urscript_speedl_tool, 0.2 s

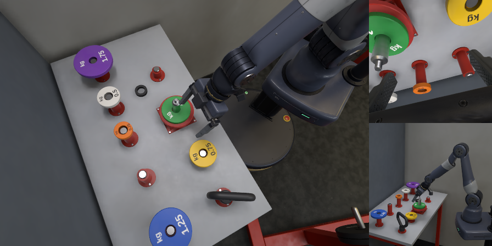R 39 591 244, -45 87 -21, 43 0 -90, 110. Base. Camera 1558, 3 93 36, 100 -3 0

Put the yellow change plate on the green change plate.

speedl(in_tool([0.032, 0.212, 0.040, -0.18, 0.51, -0.42]), a=5)
rq_move(0)
set_base([0.000, 0.000, 0.00])
